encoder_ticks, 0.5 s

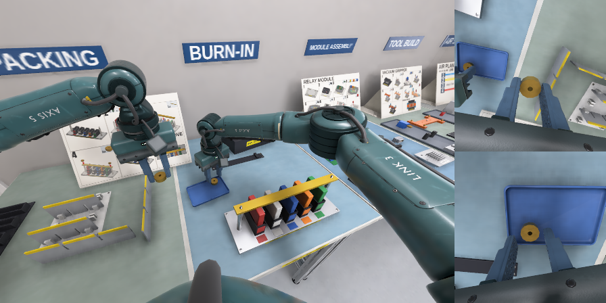R joints 92 6 -105 66 -82 77 -156, 529 0 46, 0 0 -100, -57 82 0, 37. L joints 94 38 -77 112 -82 103 95, 402 128 201, 1 0 -100, -35 94 -1, 27. Torso joints 403. Base. Camera 115 -9 483, 78 -8 -62, -10 -100 0
3089,2113,848,2796,1112,2919,275,37,3116,2482,1169,3318,1118,3215,3132,27,403,0,0,2048

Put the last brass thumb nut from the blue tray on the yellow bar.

3067,2108,839,2785,1099,2901,273,37,3116,2482,1169,3318,1118,3215,3132,12,403,0,0,2048
